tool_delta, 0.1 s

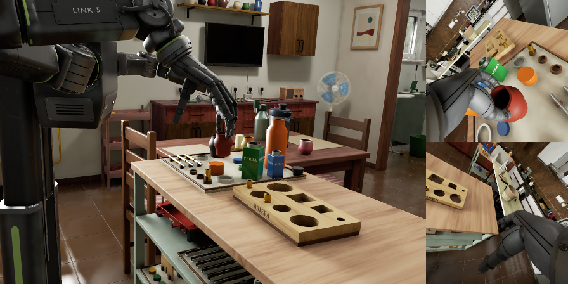R -13 107 668, 0 100 0, 100 0 -8, 81, tips 13 -10 103, 18 89 104, 3 90 105, -11 90 102, -24 88 86. L 53 282 1441, 0 100 1, -56 -1 83, 48, tips 13 -7 105, 20 -68 105, 5 -67 105, -8 -34 51, -18 -33 46. Base. Camera 426, 1 21 98, 100 -4 0

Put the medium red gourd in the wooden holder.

R500500500 L551453474500500500486t501479498i499512499m500510497r500500499l500500499 B500500500
